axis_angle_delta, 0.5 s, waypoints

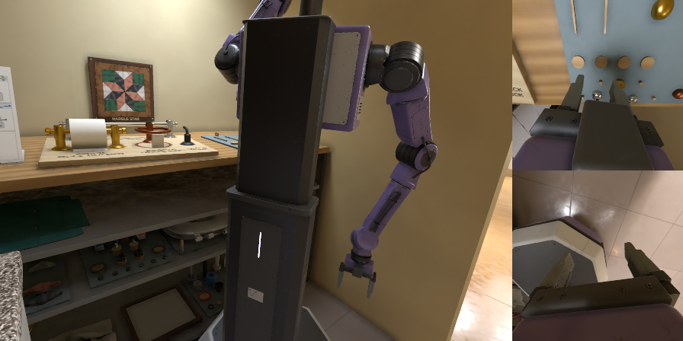R 199 -242 420, 0 0 -100, 0 -100 0, 94. L 403 361 984, -1 1 -100, 82 -58 -1, 50. Base. Camera -738 -235 1082, 88 40 -27, 43 -90 7

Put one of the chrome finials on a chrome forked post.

right position: 0.0 0.0 0.0
left position: 5.6 -16.8 -1.6; rotation: -0.02 -0.02 -1.00 18.9
base: 0.0 0.0 0.0
